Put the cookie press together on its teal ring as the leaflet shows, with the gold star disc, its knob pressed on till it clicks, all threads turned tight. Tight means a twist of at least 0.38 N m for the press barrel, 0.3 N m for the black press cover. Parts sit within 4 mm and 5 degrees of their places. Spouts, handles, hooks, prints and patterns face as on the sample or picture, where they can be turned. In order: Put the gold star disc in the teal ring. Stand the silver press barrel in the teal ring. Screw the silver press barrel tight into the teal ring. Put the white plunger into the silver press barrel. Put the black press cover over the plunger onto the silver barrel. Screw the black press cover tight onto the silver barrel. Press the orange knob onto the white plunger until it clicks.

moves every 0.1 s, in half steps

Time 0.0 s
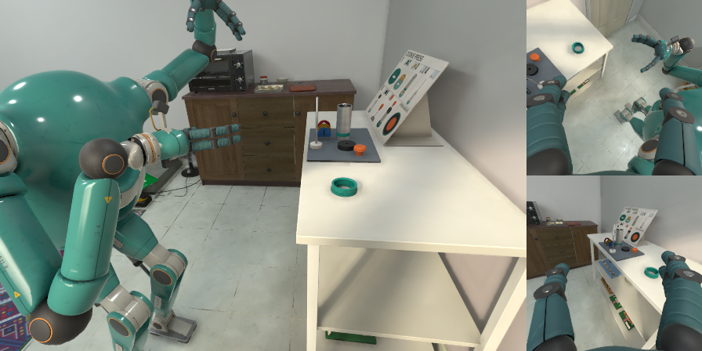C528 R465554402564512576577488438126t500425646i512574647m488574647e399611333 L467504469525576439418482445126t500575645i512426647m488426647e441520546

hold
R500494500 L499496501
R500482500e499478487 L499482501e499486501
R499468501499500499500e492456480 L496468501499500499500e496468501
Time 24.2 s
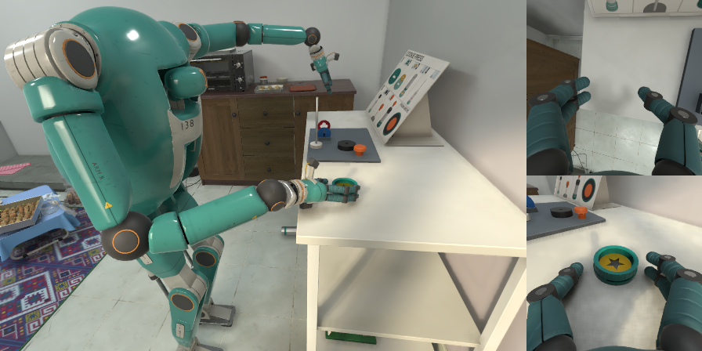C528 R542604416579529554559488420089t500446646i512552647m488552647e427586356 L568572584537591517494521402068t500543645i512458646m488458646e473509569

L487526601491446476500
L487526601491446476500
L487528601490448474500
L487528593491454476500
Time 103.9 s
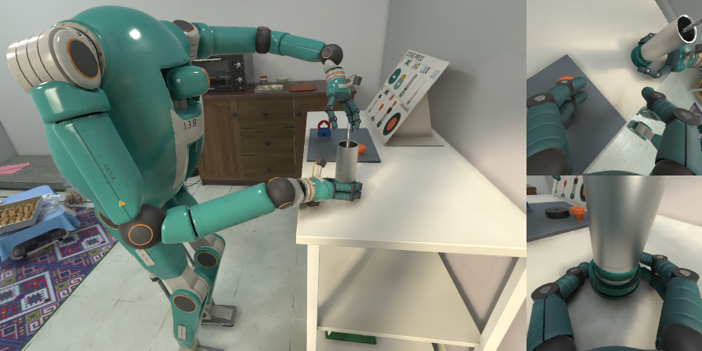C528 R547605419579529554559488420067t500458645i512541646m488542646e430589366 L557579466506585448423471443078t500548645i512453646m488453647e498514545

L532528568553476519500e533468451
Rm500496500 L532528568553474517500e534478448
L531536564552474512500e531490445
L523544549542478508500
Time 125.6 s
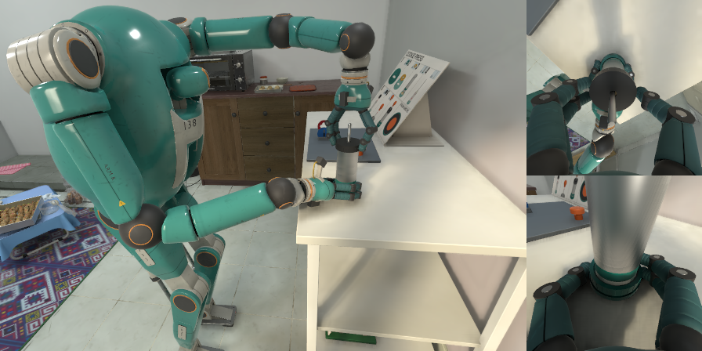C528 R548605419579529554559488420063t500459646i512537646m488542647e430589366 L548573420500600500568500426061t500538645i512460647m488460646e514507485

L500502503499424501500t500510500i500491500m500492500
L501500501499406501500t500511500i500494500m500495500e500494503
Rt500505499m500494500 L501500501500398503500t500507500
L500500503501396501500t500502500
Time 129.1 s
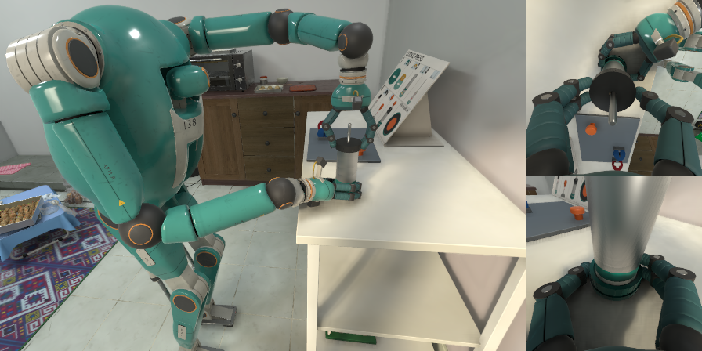C528 R548605419579529554559488420063t500460646i512537647m488542646e430589366 L548573420500600500401500516055t500535645i512463646m488463646e513505486

Ri500499500 Lt500464487i500529493m500530493
Rt500504500m500493500 L500500500500504500500t500463486i500530492m500531492
Rt500505499i500498500m500492499 L500502500500524500500
Rm500493500 L500504500500550500500
Rt500504499i500499500m500494500 L501506501500574500500e501500501
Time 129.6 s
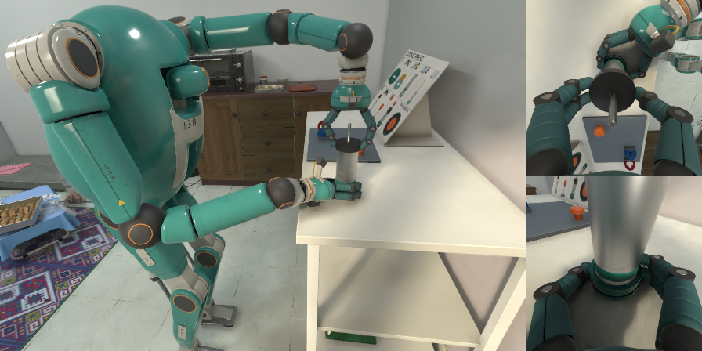C528 R548605419579529554559488420062t500460646i512536647m488542646e430589366 L547573420500600500406500534054t500535645i512464646m488463646e513505486

L501508501500590500500
Rt500503500i500501500m500495500 L501510501500596500500
L501514501500598497500
L501514501500598497500e500506500
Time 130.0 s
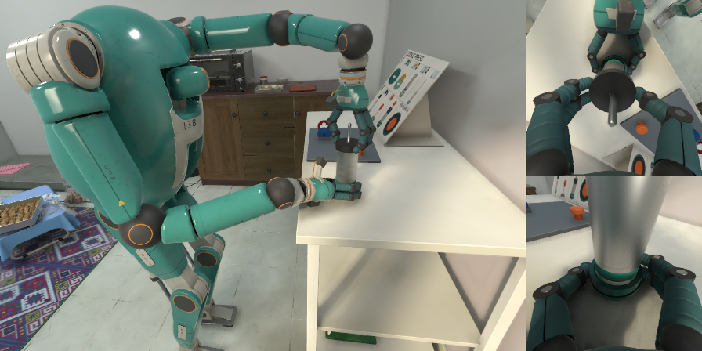C528 R548605419579529554559488420063t500460646i512537647m488543647e430589366 L548574420500600500450500587054t500535645i512464646m488463646e514506486

Ri500499500m500494500 L503514500500598500500e500504497
Rt500504500i500498500 L503514500500600500500e500508497
L503514500501600499500e501510499
L503514500501600499500e501508499
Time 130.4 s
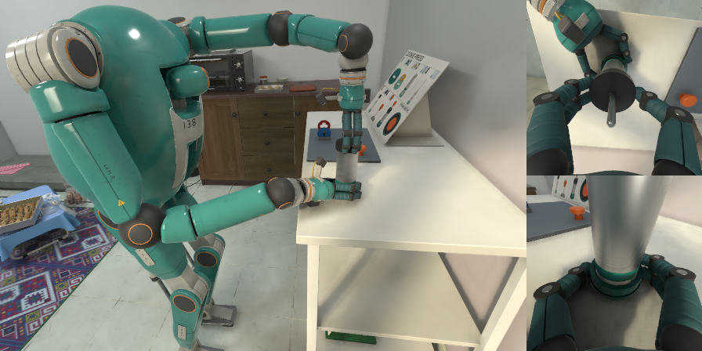C528 R547605419579529554559488420062t500460646i512537647m488543647e430589366 L548574420500600500522500597054t500535644i512464646m488463646e514506486

L501512499500598500500e501510499
Ri500499500 L501512499500598500500e499510499
Rt500503499 L501512499500596497500e499508499
L501512499500580497500e499506499
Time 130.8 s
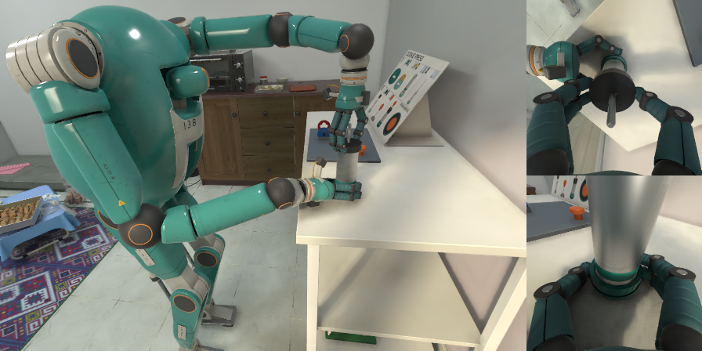C528 R548605419579529554559488420063t500460646i512537647m488543647e430589366 L548574420500600500581500558054t500535644i512464646m488463646e514507486

L501512499500558500500e500506497
Rt500505500i500498500m500493500 L499512499501532501500
Rt500506500i500497500m500492500
Ri500496500
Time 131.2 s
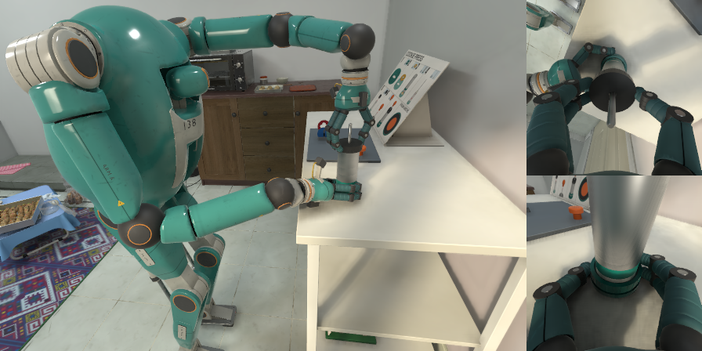C528 R547605418579529553558488420063t500460646i512537647m488543646e430589367 L549574420500600500593500536054t500535644i512464646m488463646e513507486

Rt500506499 L497512500500504500500
Ri500497500
Rt500509499i500495500m500488499
Rt500520496i500486498m500479497
Rt500533490i500476495m500469494
Rt500538487i500473493m500465492
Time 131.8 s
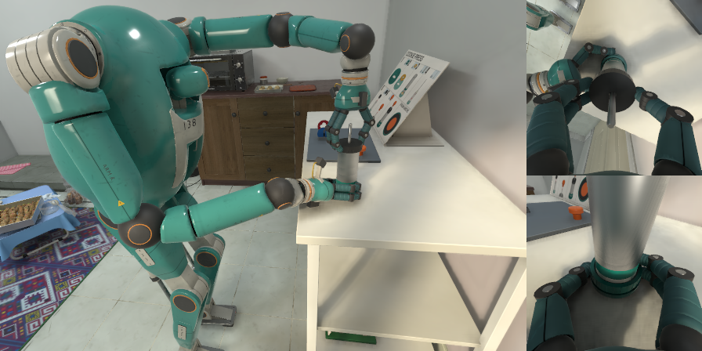C528 R547605419579529553558488420060t500462646i512535646m488542646e430589367 L549574420500600500594500535054t500535644i512464646m488463646e513507486

hold
Rt500535488
Rt500533489i500477494m500467493 L497512500500510500500
Rt500532490i500478495 L497512500501538499500
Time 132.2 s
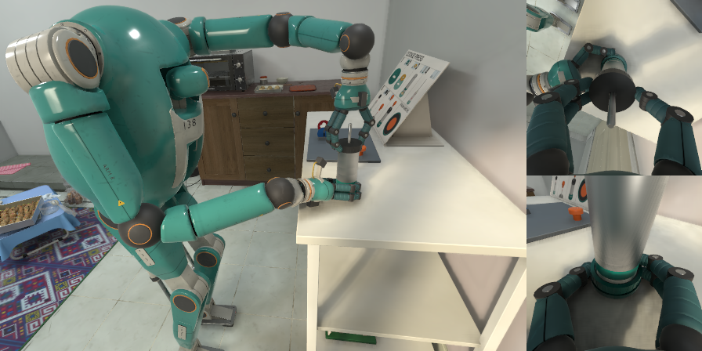C528 R547605419579529553558489419059t500462645i512534646m488542646e430589367 L549574420500600499595500531054t500535644i512464646m488463646e514507486

Rt500531491m500468494 L499514499501560499500
Ri500479495m500469494 L499514499500546500500
Rt500530491i500480496 L499512501
Ri500482497m500472495
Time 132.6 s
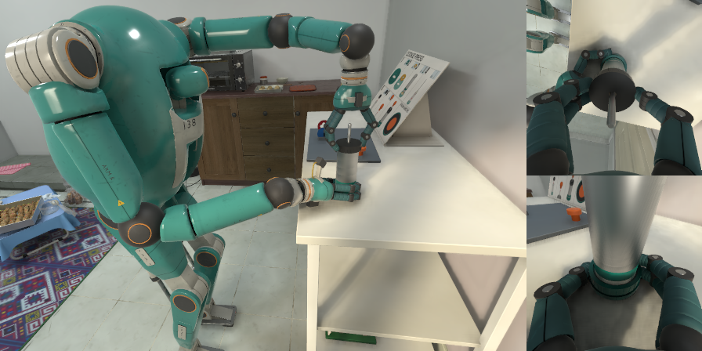C528 R548605418580529552557490418058t500461646i512533645m488541645e429589368 L549574420500600499600500509054t500535644i512464646m488463646e514508486

Ri500483497 L499512501503510500500
Rt500530491
Rm500473496
Rt500523495i500487499m500480498 Lt500472492i500523495m500524495
Rt500508499i500496500m500493500 L500510503t500490498i500508499m500508499
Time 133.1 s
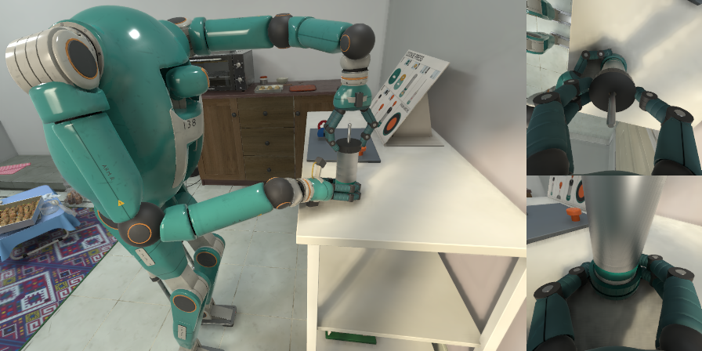C528 R548605418581529552556490418059t500461646i512533646m488541645e429590369 L549574420500600500600500508055t500535645i512464646m488463646e513507485

Rt500499500i500501500m500501500 L500506503t500501500i500499500m500499500
Rt500498500i500502500m500502500 L499504501t500502500i500498500m500498500
Rt500497500i500503500m500503500 L501500501t500503500i500497500m500497500
L501498501t500503500i500496500m500496500
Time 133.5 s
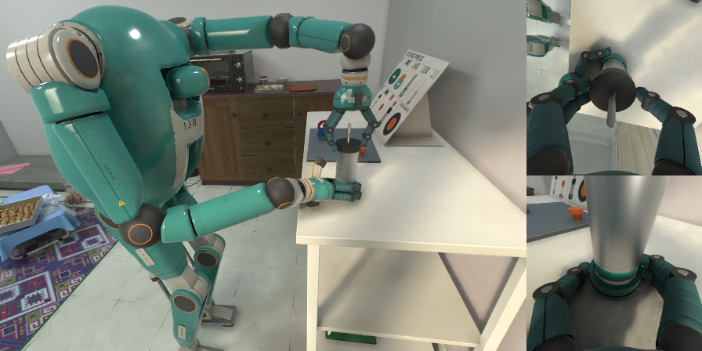C528 R548605419579529554558489420065t500458646i512536645m488544645e430589367 L549574420500600500600500505061t500538645i512460646m488460646e514507486

L500492500t500511500i500491500m500490500
L500478500t500510500i500493500m500492500
L500462500t500507500m500496500
Ri500502500 L500442500i500499500
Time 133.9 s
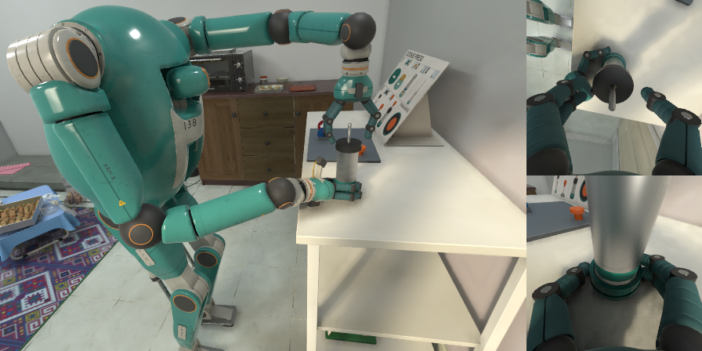C528 R548605419579529554559488420066t500457646i512536645m488544645e430589366 L549567420500600500600500505077t500547645i512454646m488453646e513505486

Rm500498500 L500428503500498500500t500494501i500505500m500505500e498456504
Rm500497500 L509438522500490500500i500511501m500512501
L521462543500480500500i500506500m500511500
L532500565499472501500t500495500i500505500m500505500
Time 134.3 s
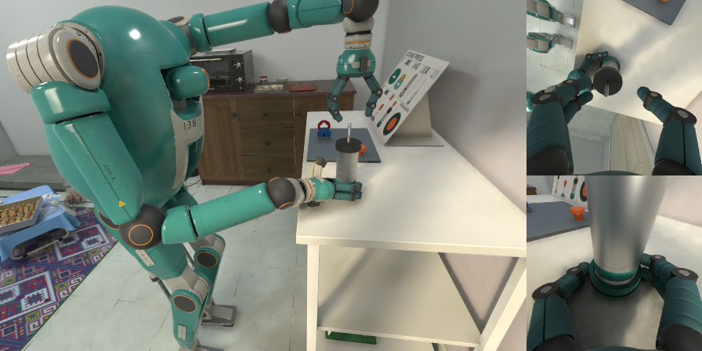C528 R548605419579529554559488420066t500457646i512537645m488543645e430589366 L552555427501600500599499515063t500542646i512461647m488462647e513497490

L538534577499466501500t500496500i500504500m500503500
Rm500498500 L540552583501464501500t500496500
Ri500499500 L542550581501464501500t500495499i500505499m500506499e499520550
L540550580500464500500t500498500i500501500m500501500e496518547
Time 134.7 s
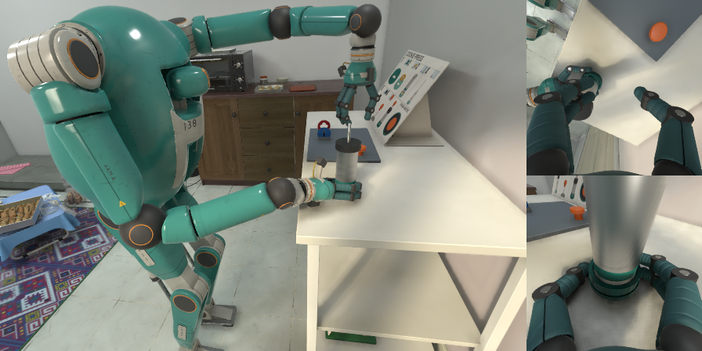C528 R548605419579529554559488420066t500457646i512537645m488542645e430589366 L560566445500600500591500541054t500537645i512465646m488466646e514502502

Rm500498500 L539550581500462500500e497522544
Rt500501499 L540550583500462500500e495524539
L540552583500464500500
L538548574500468500500
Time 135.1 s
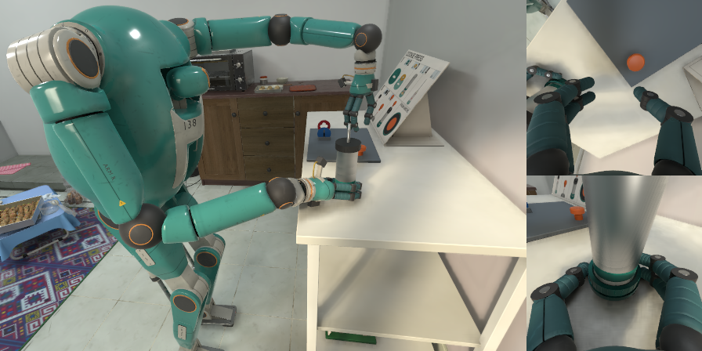C528 R548605419579529554559488420065t500457645i512537645m488542646e430589366 L569577463500600500576500565055t500537645i512464647m488465647e513507511

L534552567500470500500
L523556546500478500500
Rm500498500 L514556528500488500500
L505548512501494499500
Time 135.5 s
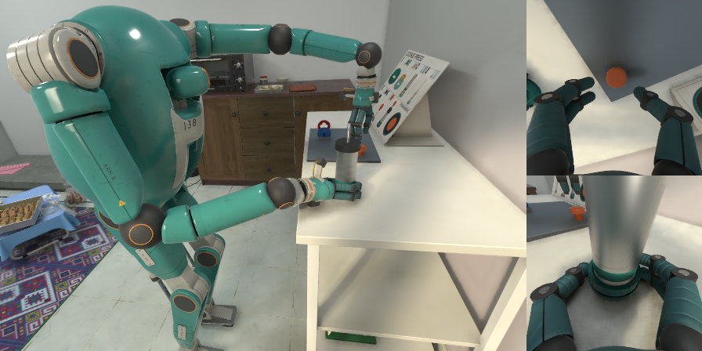C528 R548605419579529554559488420065t500457645i512537645m488542646e430589366 L573588472500600500566500575055t500537645i512464647m488465647e512514513

L503536503
Rt500501500 L500522500
Rt500501501 L500508500
hold
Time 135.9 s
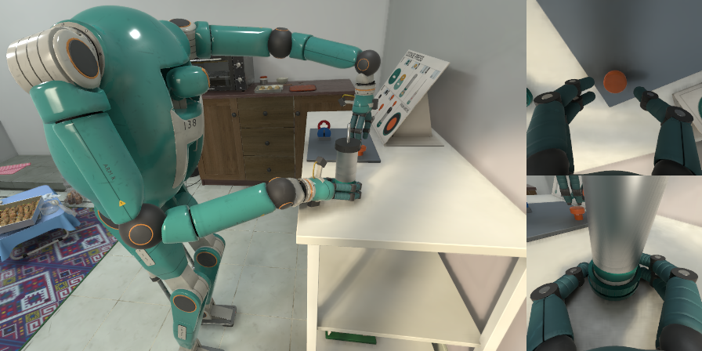C528 R548605419579529554559488420065t500457645i512537645m488542646e430589366 L573592472500600500566500575055t500537645i512464647m488465647e512517512

hold
hold
L503516503t500496500i500504500m500504500
L503532506t500493499i500505499m500505499
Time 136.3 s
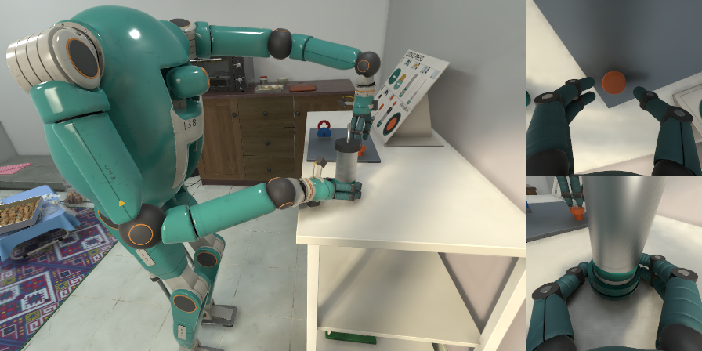C528 R548605419579529554559488420065t500457646i512537645m488542646e430589366 L574594472500600500566500575052t500535645i512466647m488466647e512517512

L501538504t500497500i500503500m500503500
L501532501t500492498i500506499m500506499
L501518499t500501500i500500501m500500501
L500506500
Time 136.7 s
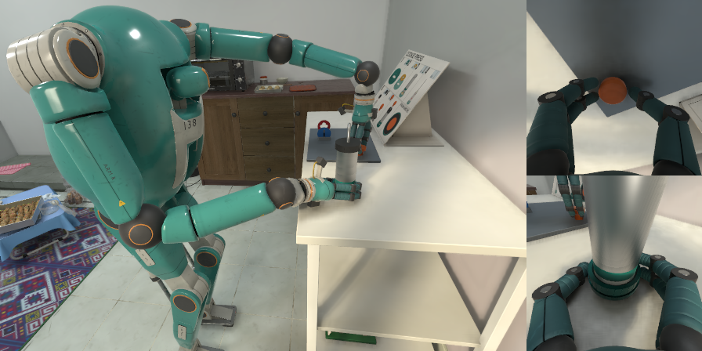C528 R548605419579529554559488420065t500457646i512537645m488542646e430589366 L574600473500600500566500575043t500530644i512470646m488470646e512521510

hold
Rt500502499 Lt500497501i500504500m500504500
Li500506500m500506500
hold
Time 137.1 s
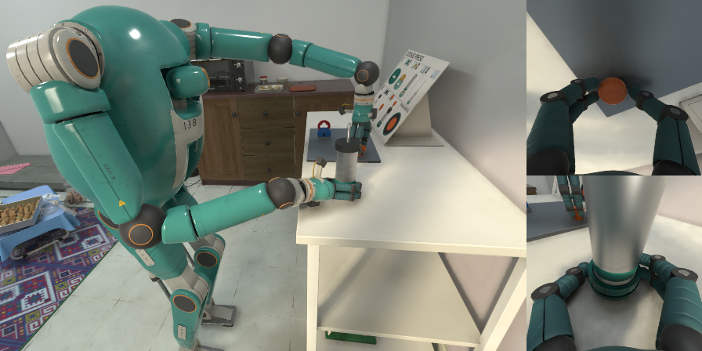C528 R548605419579529554559488420065t500457645i512537645m488542646e430589366 L574600473500600500566500575040t500529646i512472647m488472647e512521510

Lt500495500i500506500m500506500
Lt500495500i500506500m500506500
Lt500495500i500506500m500506500
Rt500501500 Lt500499499i500502499m500502499
Lt500485495i500511496m500511496
Lt500472488i500520492m500520492
